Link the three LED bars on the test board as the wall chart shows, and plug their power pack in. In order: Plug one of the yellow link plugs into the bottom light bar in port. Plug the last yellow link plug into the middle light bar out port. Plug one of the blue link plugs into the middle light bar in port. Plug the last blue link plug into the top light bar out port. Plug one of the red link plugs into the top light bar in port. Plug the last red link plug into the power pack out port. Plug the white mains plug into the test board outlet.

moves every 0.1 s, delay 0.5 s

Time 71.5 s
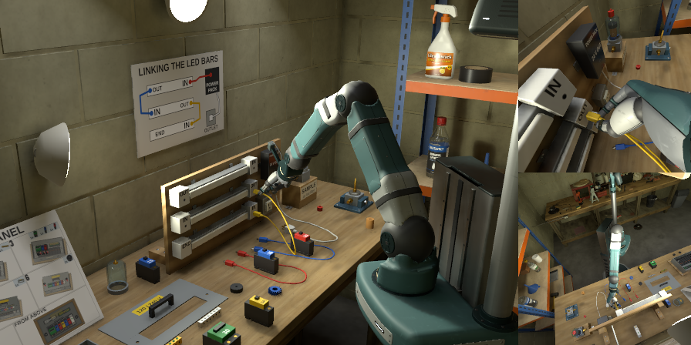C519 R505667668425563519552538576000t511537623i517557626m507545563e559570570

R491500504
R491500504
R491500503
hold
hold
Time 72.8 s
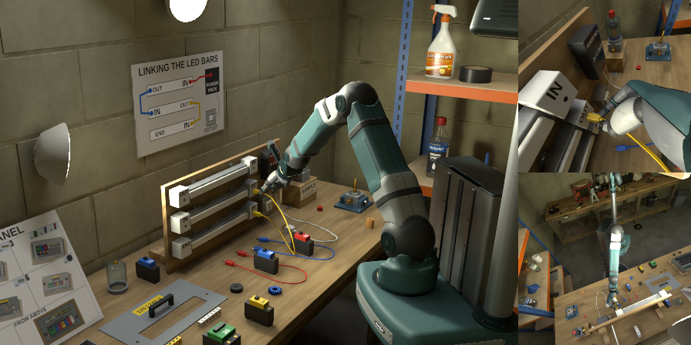C519 R504666668425564519552539576000t508538623i516557626m507545563e559571571

R498500501t505487501i499512499m500499509
Rt505485502i498514500m500499505
Rt504486501i498512501m500500503
R500500500500500500500t501494500i499504500m500500502
R501499500t500499500
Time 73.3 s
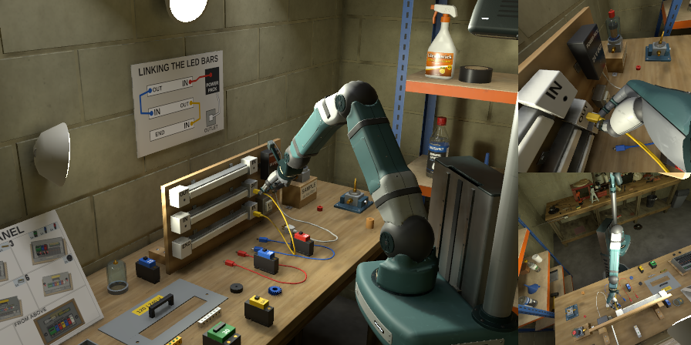C519 R504666668425564519552539576000t510537623i516558626m507545564e559570570

R502498500m500500502
R508491498500501500500m499500502
R514483495500502500500m499500502
R521473489501501499500
R522470481503498497500
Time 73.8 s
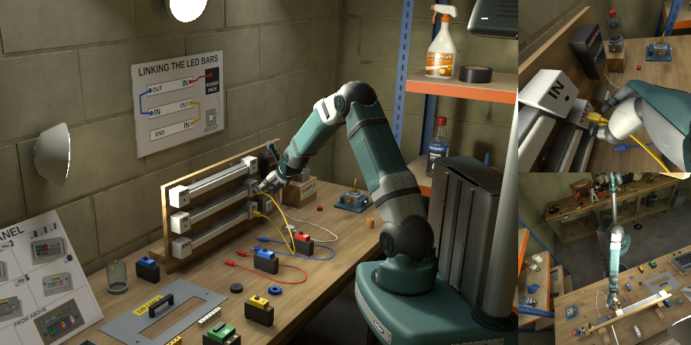C519 R504666668425564519552538576021t515521624i515572625m507543571e559571571

R511484467508490493500
R497505455511482490500
R490525451513479488500
R490539454513480488500
R492548460511482490500
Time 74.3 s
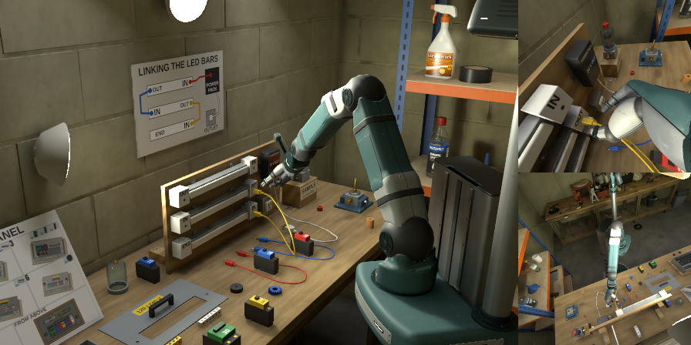C519 R511658665426564521554537576020t515522625i515571625m506543574e563566566

R493552467509486492500
R494551478506490495500
R494546489504494497500
R495536496
R497525500
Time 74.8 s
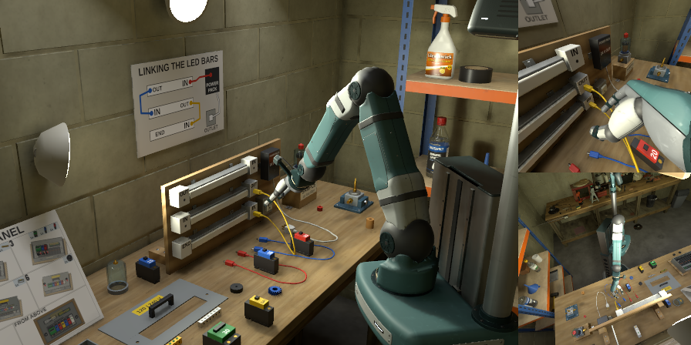C519 R510667643434574513531510595020t515522625i515572625m506543574e565560556

R499513501
hold
R500500500500500500500
R500499500
hold
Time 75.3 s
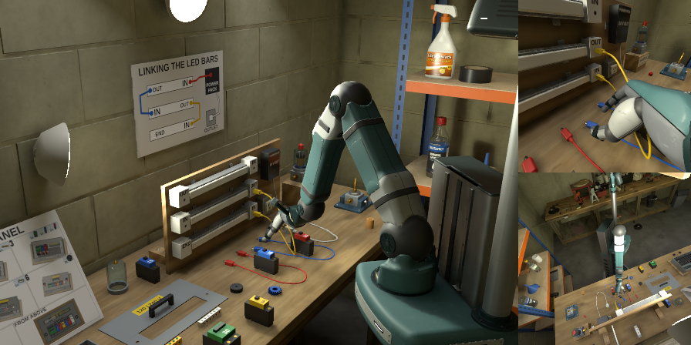C519 R508691635438578512519500598020t515522625i515572625m506543574e555570568

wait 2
R497507502
R494514505
R493518507500499500500
R493517507
R494515505
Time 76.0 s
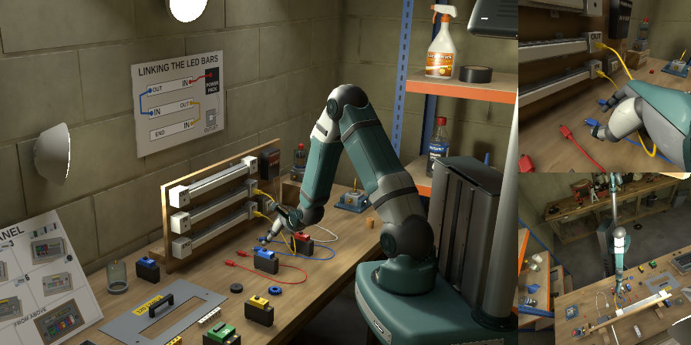C519 R508693635438578512519500598020t515522625i515572625m506543574e554573571

R495513504
R497508503
hold
hold
Ri501500501
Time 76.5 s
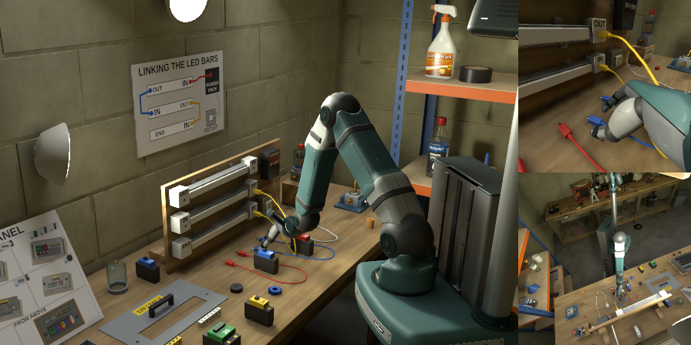C519 R505700638438578511518500598020t515522625i515572625m506543574e551578575

Rt499506500i500496501
Ri500495500
Rt499506500i500493500
Rt499506499i500493499
Ri500493500
Rt499505500i500494500
Ri500494500
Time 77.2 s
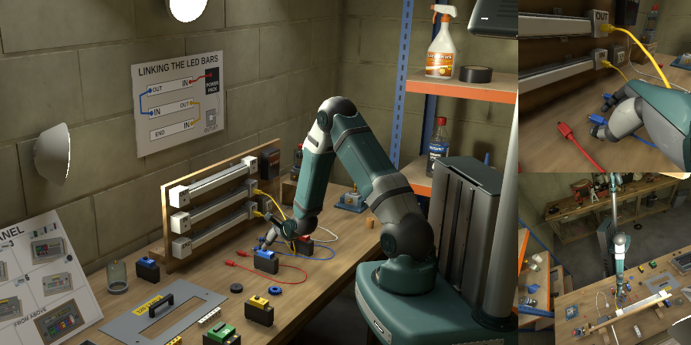C519 R504702639438577511518500598019t516523625i515571626m506543574e549581577

Rt500504500i501493499
Rt499505500i501493500
Rt500504499i501495499
Rt500511497i501489496m500500498
Rt501517494i503484493m501500497
